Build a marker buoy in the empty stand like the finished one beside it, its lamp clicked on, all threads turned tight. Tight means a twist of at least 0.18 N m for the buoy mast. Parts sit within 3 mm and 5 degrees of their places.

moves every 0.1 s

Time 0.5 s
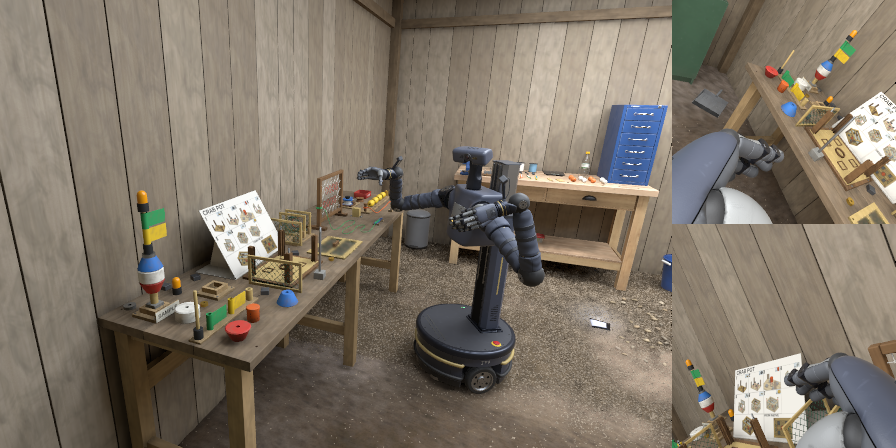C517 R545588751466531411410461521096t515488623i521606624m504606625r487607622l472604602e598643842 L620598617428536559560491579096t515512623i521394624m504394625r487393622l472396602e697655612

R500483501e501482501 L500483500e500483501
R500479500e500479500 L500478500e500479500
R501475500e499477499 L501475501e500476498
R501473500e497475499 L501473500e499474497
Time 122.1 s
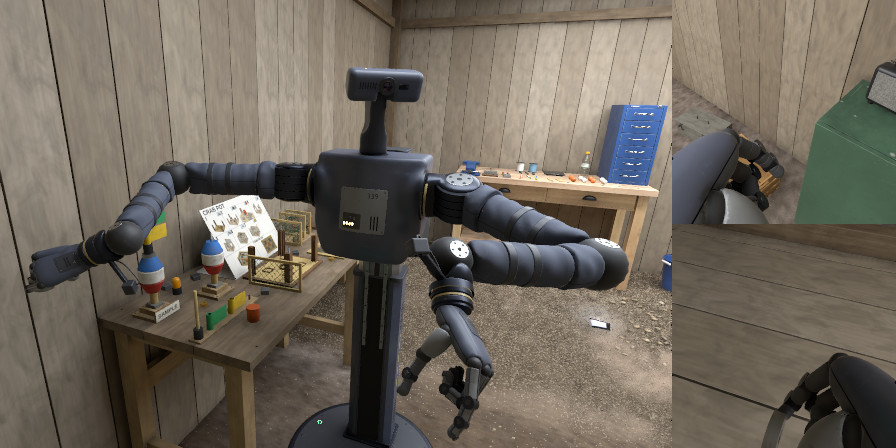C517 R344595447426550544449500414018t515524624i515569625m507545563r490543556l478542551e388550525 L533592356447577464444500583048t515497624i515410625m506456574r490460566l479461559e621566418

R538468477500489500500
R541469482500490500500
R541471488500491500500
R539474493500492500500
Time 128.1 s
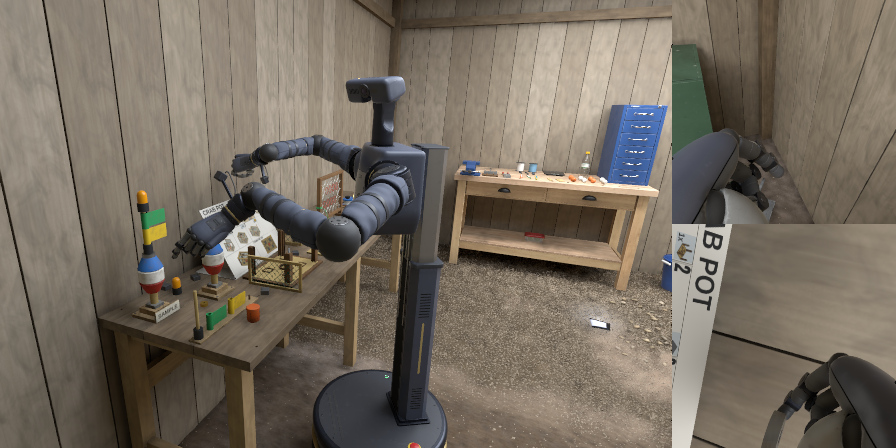C517 R401572668481550584403500478018t515524624i515569625m507545563r490543556l478542551e480543698 L406591492443577529545500589048t515497624i515410625m506456574r490460566l479461559e503566445

hold
R500501493
R500503486500499500500
R500506478500498500500
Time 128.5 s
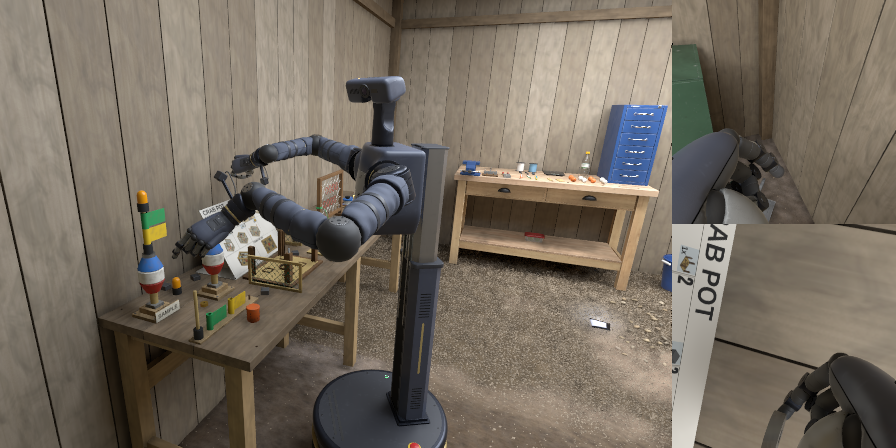C517 R401573664480550584403500477018t515524624i515569625m507545563r490543556l478542551e478542697 L406591492443577529545500589048t515497624i515410625m506456574r490460566l479461559e503566445

R501507471500498500500
R501509463500497500500e477492481
R500510457500496500500e473482473
R501512451500495500500e471482469
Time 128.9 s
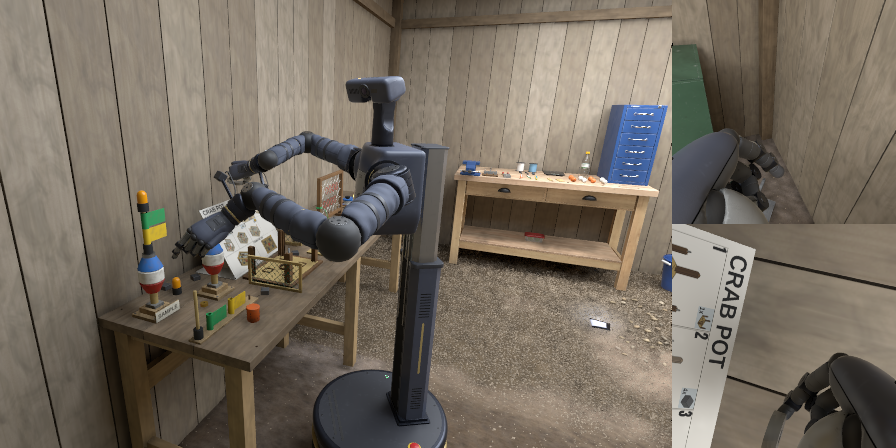C517 R402577648475550583404500472018t515524624i515569625m507545563r490543556l478542551e469539689 L406591492443577529545500589048t515497624i515410625m506456574r490460566l479461559e503566445

R501513447500494500500e470483464
R502514445500492499500e471486460
R501513445499491499500e474492461
R501513446499491499500
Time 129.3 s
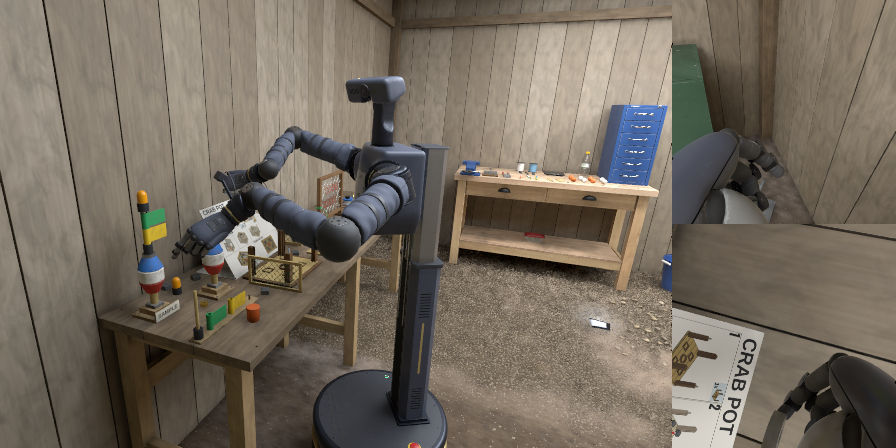C517 R402583624466550580408501461018t515524624i515569625m507545563r490543556l478542551e457533672 L406592492443577529545500589048t515497624i515410625m506456574r490460566l479461559e503566445

R501513446499491500500
R502514446499490500500e481495456
R502514446500490500500e483495454
R501513446500491500500e485501455
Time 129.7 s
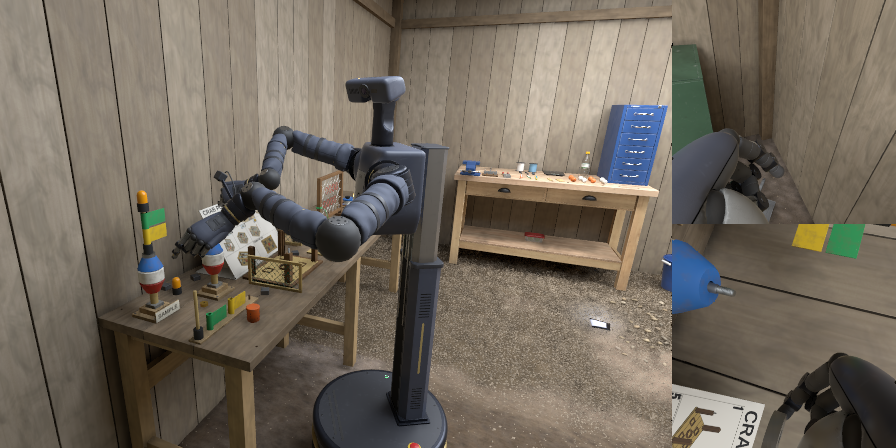C517 R403589600456550574414501449018t515524624i515569625m507545563r490543556l478542551e449532654 L406591492443577529545500589048t515497624i515410625m506456574r490460566l479461559e503566445

R501514446499492500500e487508457
R500514450499493500500e490510458
R500514454500494500500e492512461
R499513459500496500500
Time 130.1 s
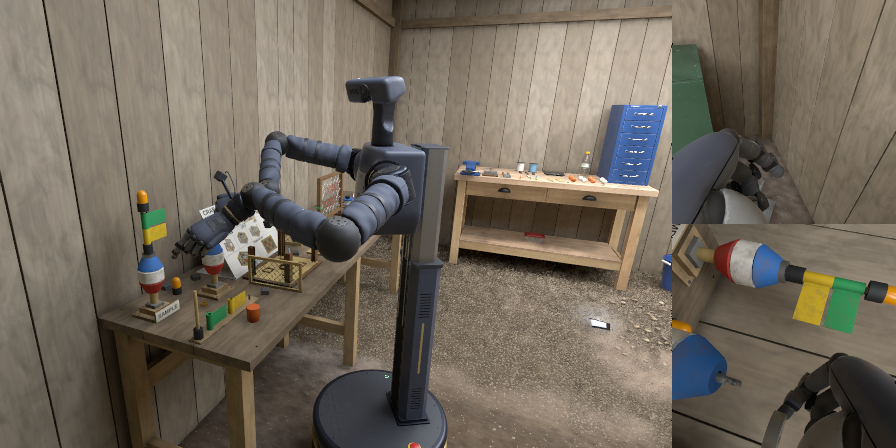C517 R403595579449550570419501441018t515524624i515569625m507545563r490543556l478542551e444536635 L406591492443577529545500589048t515497624i515410625m506456574r490460566l479461559e503566445

R499513464500497500500
R498513471499497500500
R496513479
R495512492
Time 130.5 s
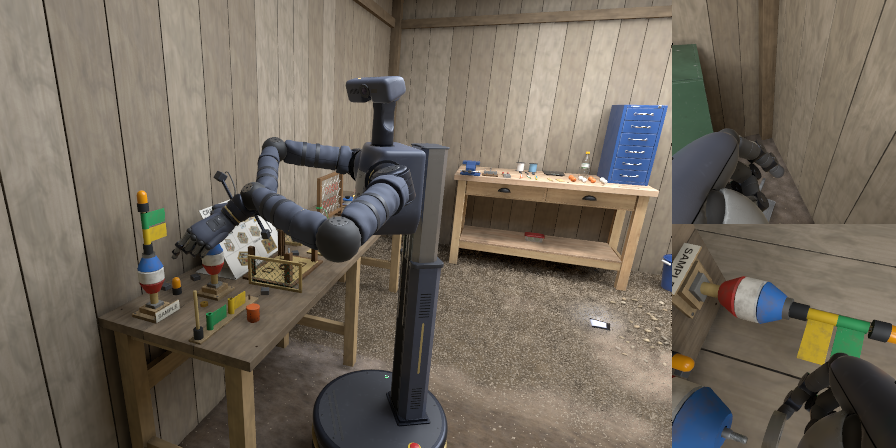C517 R401602568447551568421500439018t515524624i515569625m507545563r490543556l478542551e443542623 L406592492443577529545500589048t515497624i515410625m506456574r490460566l479461559e503566445

R495511502500499500500
R496506504
hold
hold
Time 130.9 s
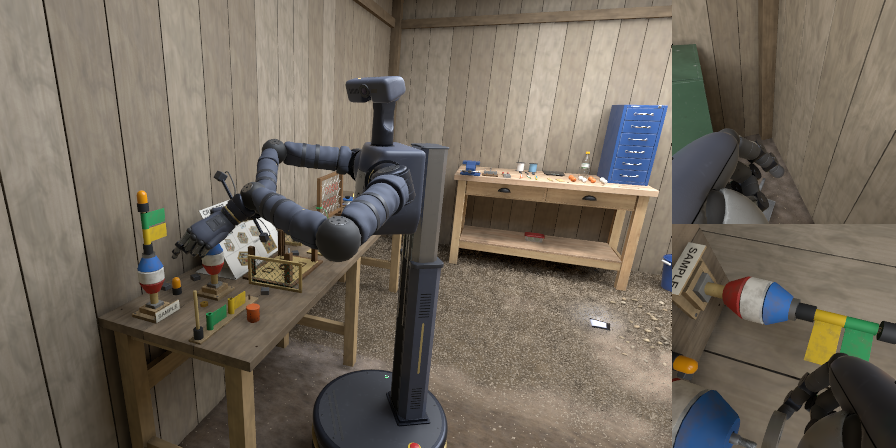C517 R400603569447551568421500438018t515524624i515569625m507545563r490543556l478542551e443542624 L406591492443577529545500589048t515497624i515410625m506456574r490460566l479461559e503566445

hold
R497501505
R493503511
R490504515
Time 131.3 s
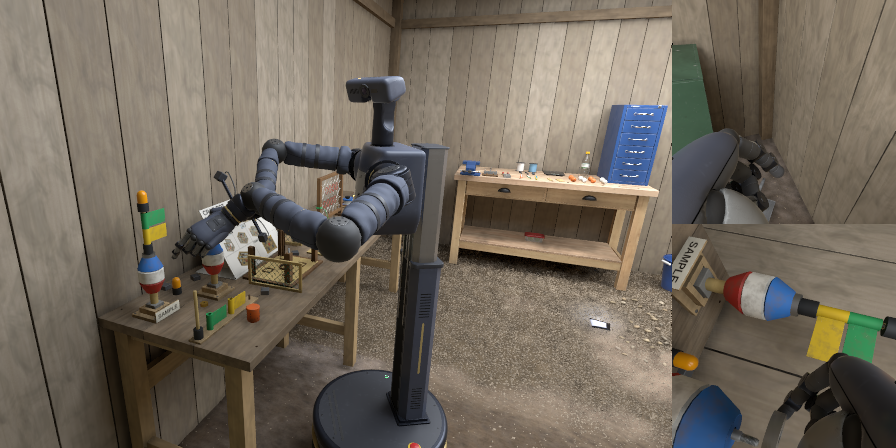C517 R398604571447551568421501438018t515524624i515569625m507545563r490543556l478542551e443542625 L406592492443577529545500589048t515497624i515410625m506456574r490460566l479461559e503566445

R489504515
R491503512
R494502509
R496501505
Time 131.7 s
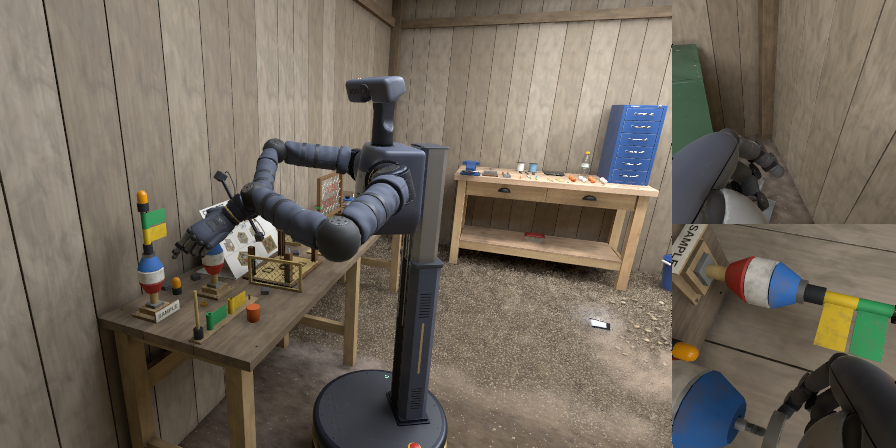C517 R395606576447551568421500438018t515524624i515569625m507545563r490543556l478542551e443542630 L406592492443577529545500589048t515497624i515410625m506456574r490460566l479461559e503566445

R497501503
hold
R500500501
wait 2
R500500501
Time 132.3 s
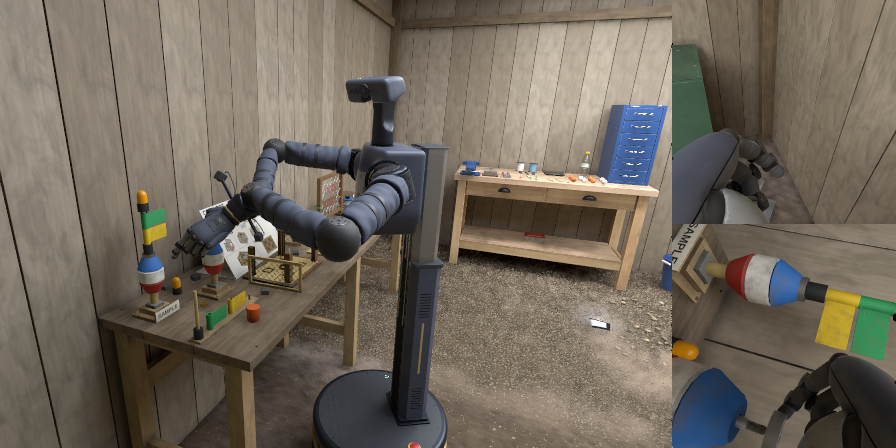C517 R394606577447551568421500438018t515524624i515569625m507545563r490543556l478542551e443542631 L406591492443577529545500589048t515497624i515410625m506456574r490460566l479461559e503566445

R499502501
R499503501
R500503500
R500504500
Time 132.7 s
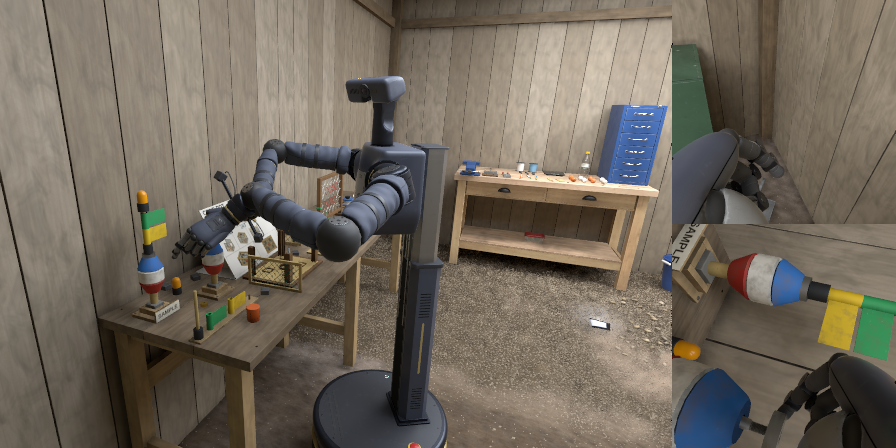C517 R394607577447551568421500438018t515524624i515569625m507545563r490543556l478542551e443543631 L406591492443577529545500589048t515497624i515410625m506456574r490460566l479461559e503566445

R500505500
R500505500
R501504500
hold
